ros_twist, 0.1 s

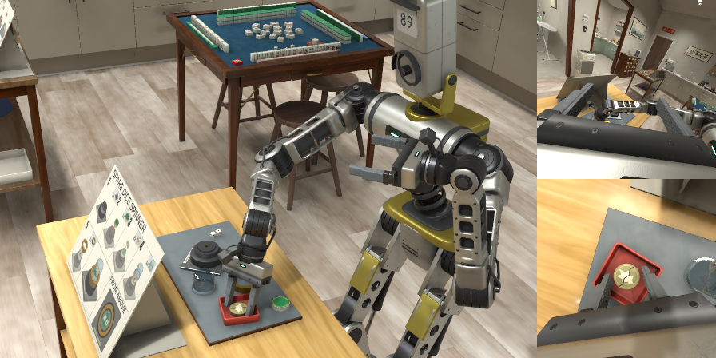R 587 -12 32, 32 13 -94, 36 -93 0, 51. L 399 171 467, 44 -90 -7, -89 -44 13, 110. Base. Camera 1347 1124 1155, -52 -70 -49, -81 58 3

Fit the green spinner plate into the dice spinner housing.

right_twist: {linear: {x: 0.001, y: 0.000, z: 0.024}, angular: {x: 0.00, y: 0.00, z: 0.00}}
right_gripper: {position: 0.058}
left_twist: {linear: {x: 0.000, y: 0.000, z: 0.000}, angular: {x: 0.00, y: 0.00, z: 0.00}}
left_gripper: {position: 0.110}
cmd_vel: {linear: {x: 0.000, y: 0.000}, angular: {z: 0.00}}
